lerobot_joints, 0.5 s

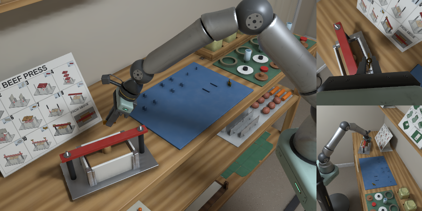R joints 23 40 10 89 13 21 -31, 714 -160 155, 54 3 -84, 5 -100 0, 16. Torso joints 582. Base. Camera 624 676 892, -7 -77 -63, -99 10 -1
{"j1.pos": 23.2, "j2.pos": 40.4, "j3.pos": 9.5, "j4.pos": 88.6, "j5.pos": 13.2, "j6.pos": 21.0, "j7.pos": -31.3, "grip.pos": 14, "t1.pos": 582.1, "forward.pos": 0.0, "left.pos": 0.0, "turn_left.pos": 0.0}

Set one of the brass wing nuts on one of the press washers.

{"j1.pos": 11.3, "j2.pos": 50.6, "j3.pos": 5.7, "j4.pos": 66.5, "j5.pos": 9.9, "j6.pos": 31.7, "j7.pos": -24.7, "grip.pos": 0, "t1.pos": 582.1, "forward.pos": -0.1, "left.pos": 0.0, "turn_left.pos": 0.0}
